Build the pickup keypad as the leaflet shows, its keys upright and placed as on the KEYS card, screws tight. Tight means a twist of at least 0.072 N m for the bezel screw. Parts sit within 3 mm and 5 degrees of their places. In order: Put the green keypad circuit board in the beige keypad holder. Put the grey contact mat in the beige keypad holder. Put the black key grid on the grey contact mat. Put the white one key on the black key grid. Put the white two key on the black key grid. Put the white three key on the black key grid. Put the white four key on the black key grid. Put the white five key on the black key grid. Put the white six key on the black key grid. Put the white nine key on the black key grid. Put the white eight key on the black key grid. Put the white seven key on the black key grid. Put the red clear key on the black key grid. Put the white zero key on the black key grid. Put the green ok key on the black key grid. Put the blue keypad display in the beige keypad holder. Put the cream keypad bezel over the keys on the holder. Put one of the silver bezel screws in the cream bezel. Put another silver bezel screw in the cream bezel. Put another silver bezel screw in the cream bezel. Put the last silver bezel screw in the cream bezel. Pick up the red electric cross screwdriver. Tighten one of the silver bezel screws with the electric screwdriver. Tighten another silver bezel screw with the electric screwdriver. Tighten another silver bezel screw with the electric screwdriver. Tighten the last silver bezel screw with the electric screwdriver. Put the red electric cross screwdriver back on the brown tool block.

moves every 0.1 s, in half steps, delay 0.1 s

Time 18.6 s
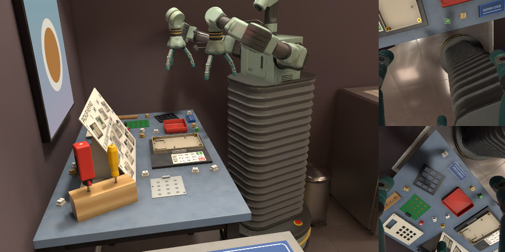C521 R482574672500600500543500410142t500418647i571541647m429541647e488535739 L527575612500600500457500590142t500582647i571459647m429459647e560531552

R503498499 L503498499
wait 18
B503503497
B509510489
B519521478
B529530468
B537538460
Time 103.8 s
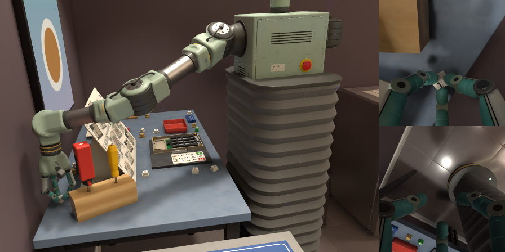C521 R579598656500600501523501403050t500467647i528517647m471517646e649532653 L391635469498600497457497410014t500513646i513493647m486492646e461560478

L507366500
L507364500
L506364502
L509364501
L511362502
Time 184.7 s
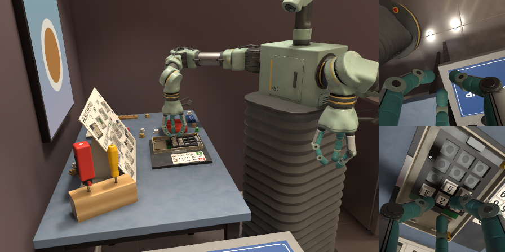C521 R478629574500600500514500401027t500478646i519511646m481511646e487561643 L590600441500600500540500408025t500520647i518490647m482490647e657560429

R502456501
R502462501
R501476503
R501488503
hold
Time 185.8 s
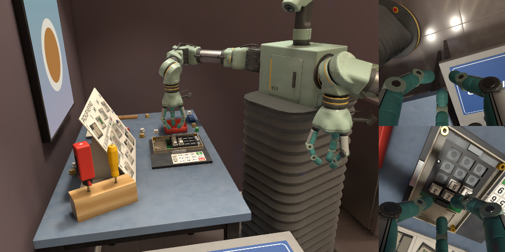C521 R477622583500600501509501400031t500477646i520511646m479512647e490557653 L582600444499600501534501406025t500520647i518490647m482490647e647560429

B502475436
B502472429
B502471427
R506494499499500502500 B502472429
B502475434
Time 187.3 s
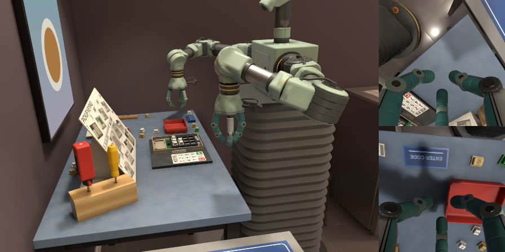C521 R481622650500600500471500404031t500476646i520511646m479512647e519557710 L526600482500600500497500400025t500520647i518490647m482490647e581560443

R481502478497464501500
R468504458496436502500
R456506448496418502500
R450510439495406504500
R447510436492400504500
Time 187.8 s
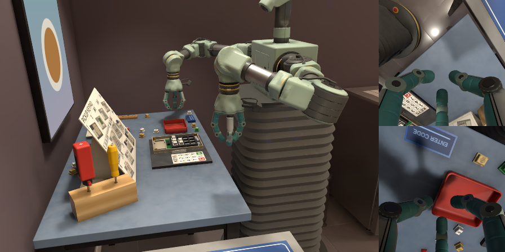C521 R474623642500600497513497401031t500476646i520511646m479512647e512557703 L526600482500600500497500400025t500520647i518490647m482490647e581560444

R447510436493398507500
R448510438493398507500
R448510438494398508500
R448512438493398510500
R447510436493400510500
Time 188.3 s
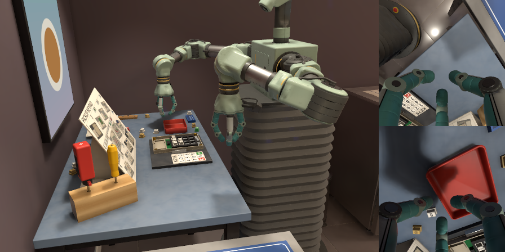C521 R462626629500600492577495436031t500476646i520511646m479512647e503557691 L526600482500600500497500400025t500520647i518490647m482490647e581560444

R449510440492404512500
R458508449495418511500
R467506463496434509500
R481502478498460506500
R491498492498480503500
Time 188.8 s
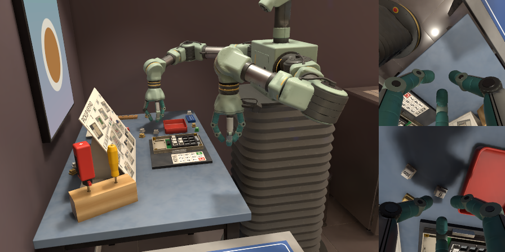C521 R454628619499599488599499486031t500476646i520511646m479512647e497558681 L526600482500600500497500400025t500520647i518490647m482490647e582560443

R498498499
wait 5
R503496502
hold
hold
R503498502
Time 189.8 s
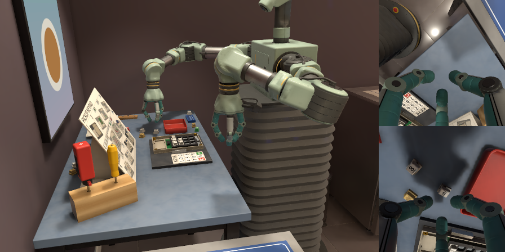C521 R453628618499599488599500489031t500476646i520511646m479512647e497558680 L526600482500600500497500400025t500520647i518490647m482490647e582560443

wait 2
R502514501
R500530500
R501550498
R501560498e495530487
R503556499
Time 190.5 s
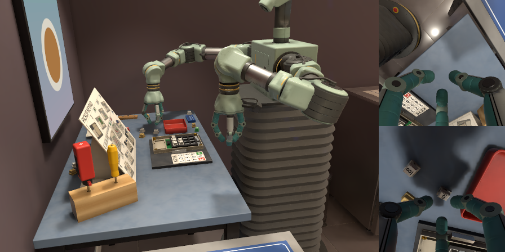C521 R453634618499599488599500489031t500476646i520511646m479512647e497562679 L526600482500600500497500400025t500520647i518490647m482490647e582560443

R502544501
R502524501
hold
hold
hold
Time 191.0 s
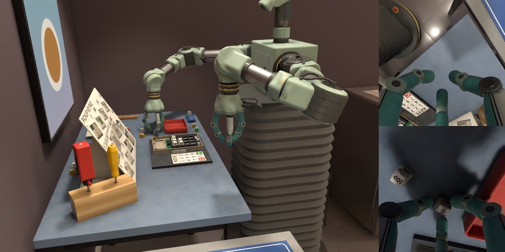C521 R453641618499599488599500489031t500476646i520511646m479512647e496564678 L526600482500600500497500400025t500520647i518490647m482490647e582560443

Rt500504500i497498500m504498500
Rt500508500i494497500m507496500
Rt500504499i495497498m506497498
Rt500502500i498499500m502499500
Rt500504500i497498500m504498500
Rt500503501i498499501m502499501
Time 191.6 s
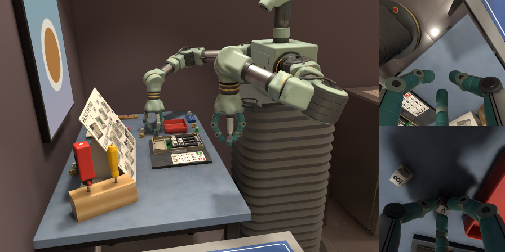C521 R453641618499599488599500489020t500482646i516509646m485509646e496564678 L526600482500600500497500400025t500520647i518490647m482490647e582560443

Rt500504500i497498500m504498500
Rt500503498i495498497m505497497
Rt500508495i488494493m512493493
Rt500512492i482490488m518490488
Rt500512494
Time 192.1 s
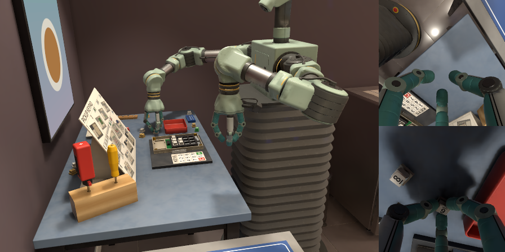C521 R453641618499599488599500489014t500486645i514507646m487507646e496564678 L526600482500600500497500400025t500520647i518490647m482490647e582560443

Rt500509495i483492490m517494490
Rm517494491
hold
Rt500508496
hold
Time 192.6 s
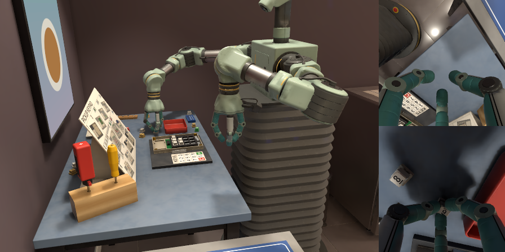C521 R453641618499599488599500489010t500489644i513506645m488505645e496564678 L526600482500600500497500400025t500520647i518490647m482490647e582560443

R501494503
R501480503
R504462501500502500500
R516454487500516500500m518495491
R532454471497534501500
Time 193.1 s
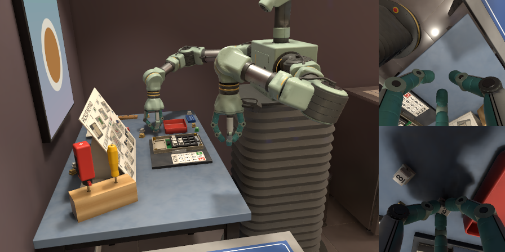C521 R453639618499599488599500489010t500489644i513506645m488505645e497563679 L526600482500600500497500400025t500520647i518490647m482490647e582560443

R548464451497556501500
R563472437494572501500
R573476426493582500500
R577480424488586499500
R575480423487588498500
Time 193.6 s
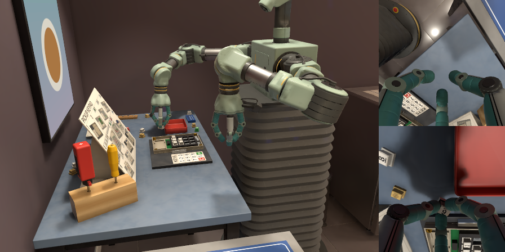C521 R462632607493599487588500452010t500489644i513506645m488506645e496561678 L526600482500600500497500400025t500520647i518490647m482490647e582560443

R575480423487588498500
R574478425485588497500i482493490m518496490
R574480425482586498500
R564486435484576499500
R554498447487562498500
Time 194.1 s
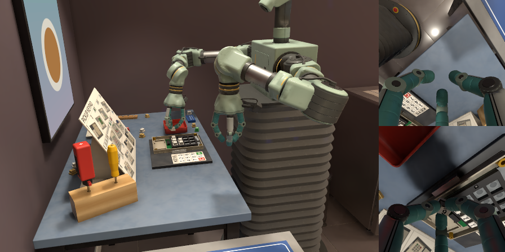C521 R477628591485598484543492410010t500489644i513506645m488506645e493565670 L526600482500600500497500400025t500520647i518490647m482490647e582560443

R534516468491540499500
R520528485494522498500
R509526497
hold
hold
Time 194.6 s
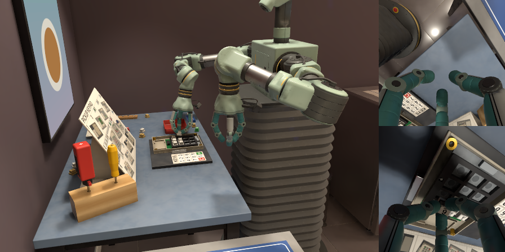C521 R484631583481597483515486402010t500489644i513506645m488506645e492571663 L526600482500600500497500400025t500520647i518490647m482490647e581560444

hold
hold
R498502503490500493500
R495504504483500486500t500507497i481494490m519495490
R495508507483500486500
R498506506488500492500
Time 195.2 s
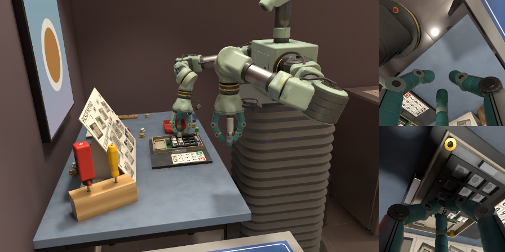C521 R483632583484596479515482403010t500489644i513506645m488506645e493574666 L526600482500600500497500400025t500520647i518490647m482490647e581560444

R501508503m519496489
R502506501i481493489
R502506501i480493489
R503506502i481494489
R501504506t500506497
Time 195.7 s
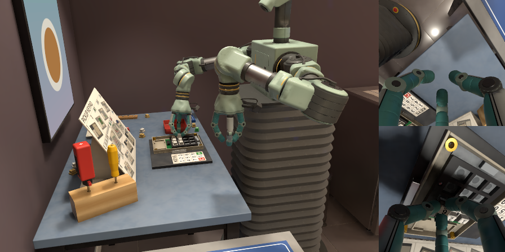C521 R483634583487596475514476404010t500489644i513507645m488506645e494577668 L526600482500600500497500400025t500520647i518490647m482490647e582560444

R503502507502500501500
R504498508504500501500
R505498506506500502500i481494490
R506500502507500500500
R504500501510500500500
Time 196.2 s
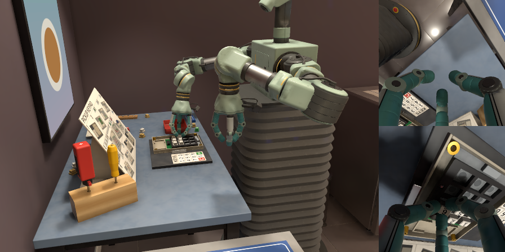C521 R483635584487596476514478403010t500489644i513507645m488507645e494577668 L526600482500600500497500400025t500520647i518490647m482490647e581560444

R503500499512500496500
R499498497513500495500
R499498497512500494500i480494489
R499498497509500494500
Rt500505497m520495489
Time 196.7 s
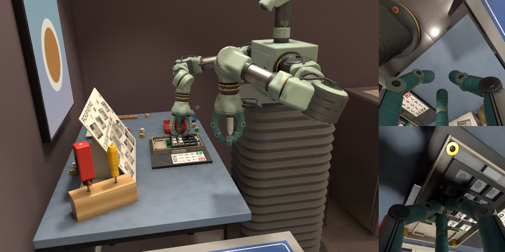C521 R483635583490598485514486402010t500489644i513507645m488507645e492574662 L526600482500600500497500400025t500520647i518490647m482490647e581560444

hold
hold
Rt500504498i485495492m514495492
Rt500501500i495498498m505499498
Rt500499500i501500500m499500500
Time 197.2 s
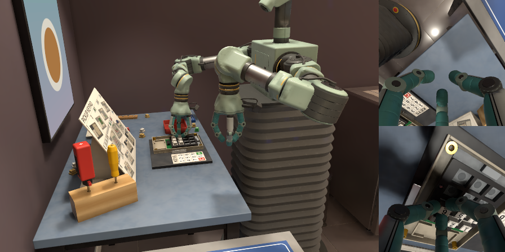C521 R483635583491599486513488402011t500489644i514507645m488506645e492574662 L526600482500600500497500400025t500520647i518490647m482490647e581560444

Rt500498500i502501500m499501500
R501498503t500498500m498502500
hold
Rt500499500i500501500
hold
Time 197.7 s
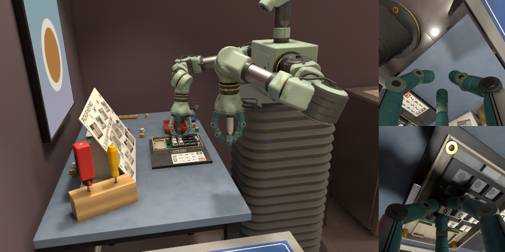C521 R483635583491599486514488402015t500486645i516508646m487508645e492574662 L526600482500600500497500400025t500520647i518490647m482490647e581560444

R503496502
R503494502m498501501
R503488502
R502480501
R502468501t500498501i499500500
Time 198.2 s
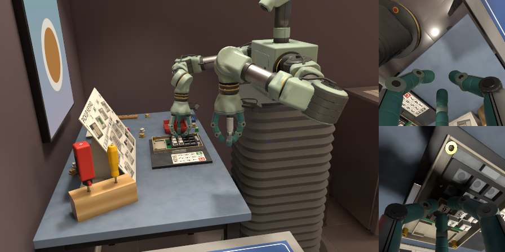C521 R483634583491599486513488402017t500486644i516508646m485509646e492574662 L526600482500600500497500400025t500520647i518490647m482490647e581560444

R502450501t500496501i500501500m499501500
R501434503t500496502i500501501m498501501e495450494
R501430503t500497501i501501501e495448497
R501440503t500498501
R502462501
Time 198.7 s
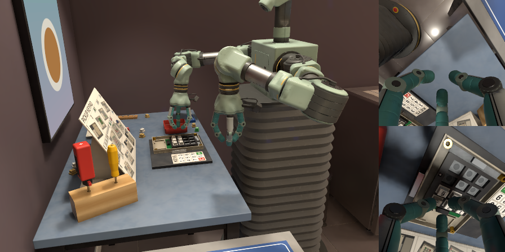C521 R483624583491599486514488402022t500482646i517509646m484510646e491566662 L526600482500600500497500400025t500520647i518490647m482490647e581560444

hold
R502492501501500498500t500499500
hold
hold
hold
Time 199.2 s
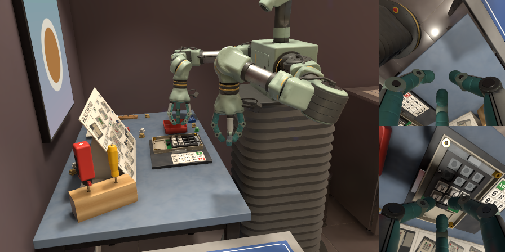C521 R483620583492599487513488402023t500480646i517510647m483510646e491563661 L526600482500600500497500400025t500520647i518490647m482490647e581560444

B500499502
B499497507
R502498504 B497494515
B496490524
B494486532
B493482540
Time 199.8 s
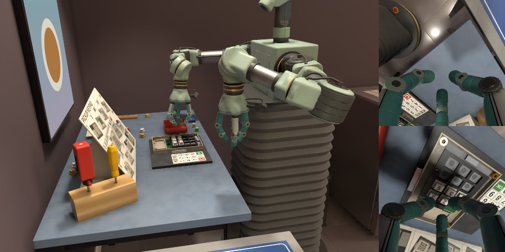C521 R484620580492599486519488402023t500480646i517510647m483510646e487563659 L532600482500600501502501400025t500520647i518490647m482490647e592560447

B492479548
B492476555
B491473561
B490470567
B489468572
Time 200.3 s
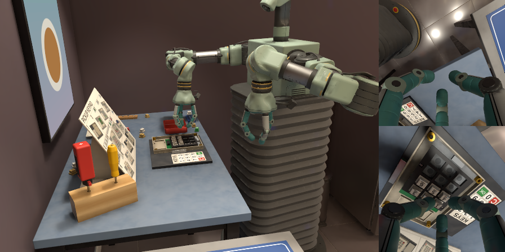C521 R489620573495599485534488407023t500480646i517510647m483510646e480563651 L553600484500600500518500402025t500520647i518490647m482490647e615560458

B488466577
B488464580
B488463583
B487462586
B487461587
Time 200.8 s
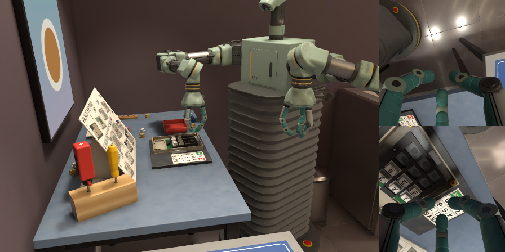C521 R500620563499599484559488420023t500480646i517510647m483510646e469563635 L586600494500600500545500411025t500520647i518490647m482490647e653560486

B487461588
B488461587
B488462586
B488463584
B488464581
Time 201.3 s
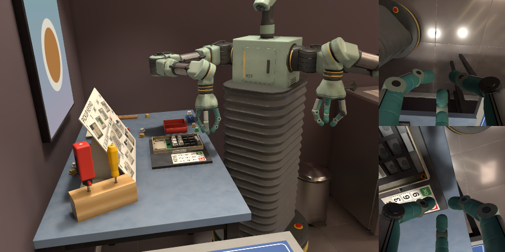C521 R517620554504599485582488444023t500480646i517510647m483510646e463563609 L621600519500600500572500431025t500520647i518490647m482490647e688560539

B488466577
B489468573
B490470568
B490472562
B491476555
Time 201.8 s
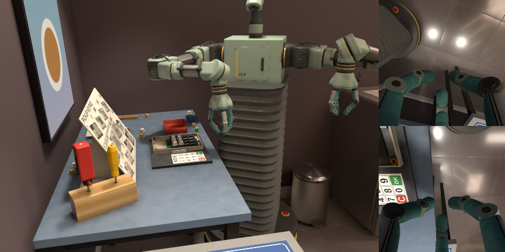C521 R530620552508599486593488466023t500480646i517510647m483510646e464563595 L639600543499600500587500451025t500520647i518490647m482490647e699560573

B492479548
B494482541
B495485534
B496489526
B497493517
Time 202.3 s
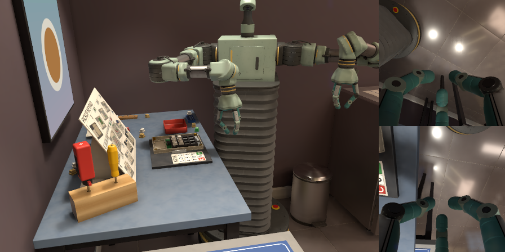C521 R539620552510599488598488482023t500480646i517510647m483510646e467563583 L648600561500600500594500466025t500520647i518490647m482490647e702560602

B498497508
hold
hold
hold
hold
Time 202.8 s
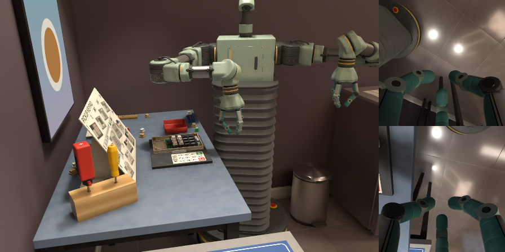C521 R541620552510599488598488485023t500480646i517510647m483510646e468563581 L650600565500600500595500469025t500520647i518490647m482490647e703560607

hold
R474494513500502500500t500496500i504502500m496502500
R450488524499504502500
R415482539499506502500t500497500i503502500
R390478550499506502500
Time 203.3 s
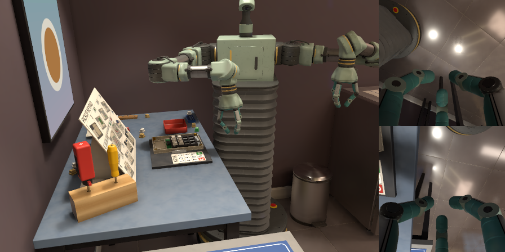C521 R538620554510599488598488484028t500477646i519511647m481511646e465563583 L650600565500600500595500469025t500520647i518490647m482490647e703560607

R374476559501508503500
R369476560501508503500
R369476560501510503500
R369476560501510503500
R369478560501510506500
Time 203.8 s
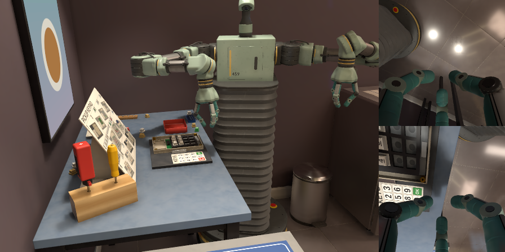C521 R513616565508599487597490479031t500477646i520512647m480512647e444560600 L649600565500600500595500469025t500520647i518490647m482490647e703560607

R369482563501510506500
R369486563502510504500
R370490566501510503500e434492642
R370494566502510501500e447492643
R371498567503510502500
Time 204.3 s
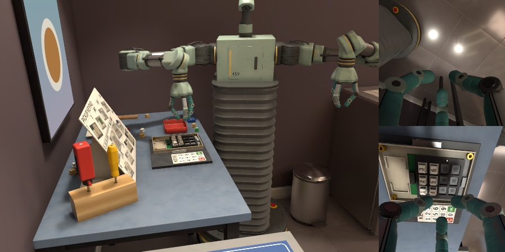C521 R486612577504599487596492472031t500477646i520512647m480512647e427558627 L650600565500600500595500469025t500520647i518490647m482490647e703560607

R373502568503510502500
R375506569503510502500
R374510571502512504500
R375514572505512503500
R375518572505512503500
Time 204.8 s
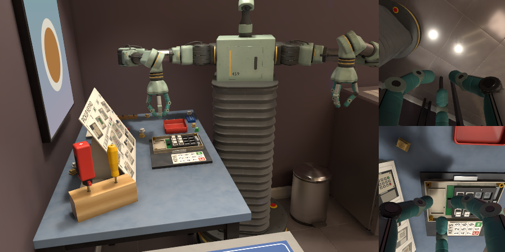C521 R457614593502599488593494464031t500477646i520512647m480512647e421559664 L649600565500600500595500469025t500520647i518490647m482490647e702560607

R375520572505512503500
R375520572503512502500
R375518572503512502500
R376518570503512502500e517504577
R376518567504510505500e516506562
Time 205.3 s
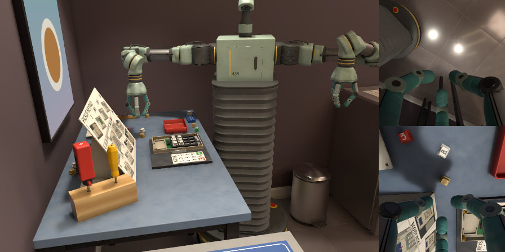C521 R431618608501600491590496456031t500477646i520512647m480512647e424560685 L649600565500600500595500469025t500520647i518490647m482490647e702560607

R373520561502510504500e513506545
R368518550501510506500e510504528 Le498500496
R364516535498512506500
R362514517497510508500
R364510489494508508500
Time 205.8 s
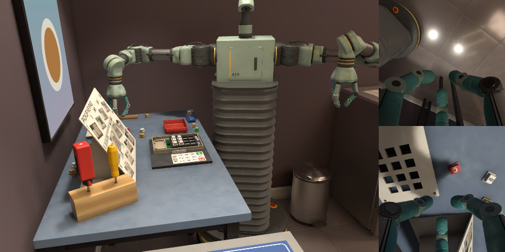C521 R407622619498600492587498450031t500477646i520512647m480512647e426561691 L649600565500600500595500469025t500520647i518490647m482490647e702561607

R371508462492506509500
R387504434489504509500
R405504415489504509500
R428506404490502508500
R449510402491502506500e488500390
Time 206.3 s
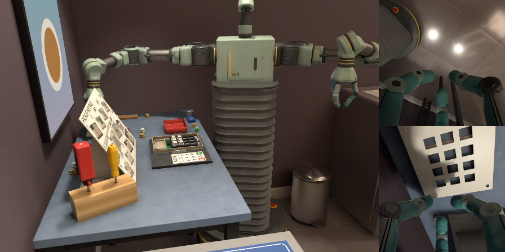C521 R380624611493599487584499446031t500477646i520512647m480512647e422561678 L649599565500600500595500469025t500520647i518490647m482490647e702561607

R472514403e494500396
R489514407e499500402
R499516417e502502409
R502512431e506502421
R503506453
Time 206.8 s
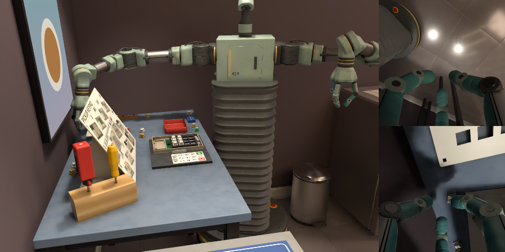C521 R373628592491598483584499446031t500477646i520512647m480512647e421561657 L649600565500600500595500469025t500520647i518490647m482490647e702560607

R503500478499500502500
hold
hold
hold
hold
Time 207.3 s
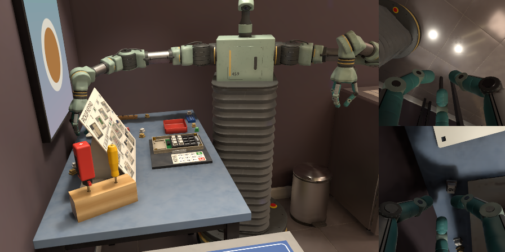C521 R373629586490598483584499446031t500477646i520512647m480512647e421561651 L649599565500600500595500469025t500520647i518490647m482490647e703560607

hold
hold
R504496501
R504496501
hold
hold
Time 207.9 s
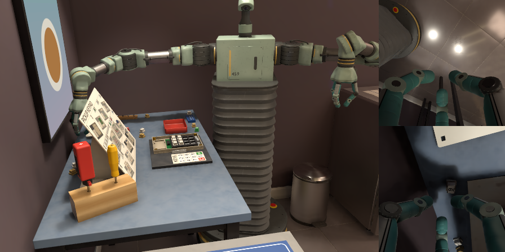C521 R373629585490598483584499446031t500477646i520512647m480512647e421561651 L649599565500600500595500469025t500520647i518490647m482490647e703560607

R509510501503502495500
R513526502506502492500
R518546502508504488500
R516558501508504488500
R511554502
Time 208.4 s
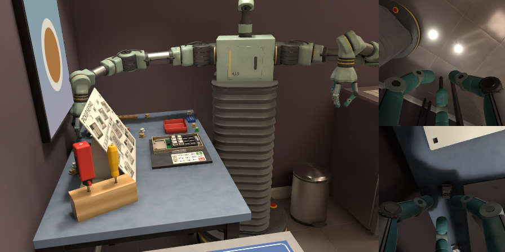C521 R375634586494599486583497444031t500477646i520512647m480512647e422562649 L649600565500600500595500469025t500520647i518490647m482490647e703560607

R508542503
R505524503
hold
hold
hold
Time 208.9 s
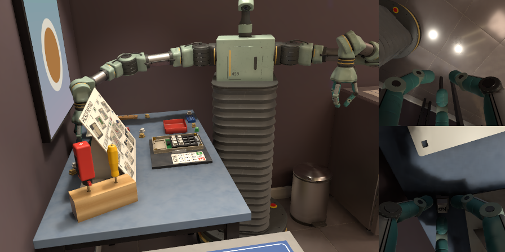C521 R376641586497599488582496443031t500477646i520512647m480512647e422565645 L649599565500600500595500469025t500520647i518490647m482490647e703560607

R502496501t500504500i496498500m504498500
Rt500510500m509495500
Rt500505500i496497500m504498500
Rt500505500i495497500m505497500
Rt500503500m503498500
Rt500501499i499499499m502499499
